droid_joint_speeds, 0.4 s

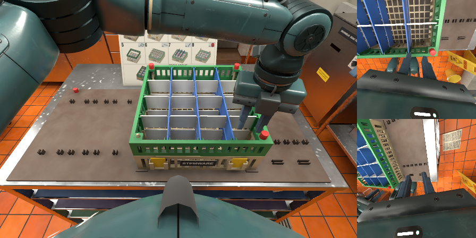R joints 113 65 -109 63 118 -97 0, 487 -464 249, 1 34 -94, -1 -94 -34, 28. L joints 109 -15 -100 76 112 -81 71, 364 -164 198, 0 0 -100, -27 -96 0, 28. Torso joints 467. Base. Head 0 48. Camera 108 -1 503, 67 0 -74, 0 -100 0

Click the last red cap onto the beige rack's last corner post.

[0.00, 0.00, 0.00, 0.00, 0.00, 0.00, -0.01, 0.75, 0.00, -0.01, 0.00, -0.01, 0.00, 0.00, 0.00, 0.74, 0.000, -0.002, 0.153, -0.004, 0.00, 0.00]
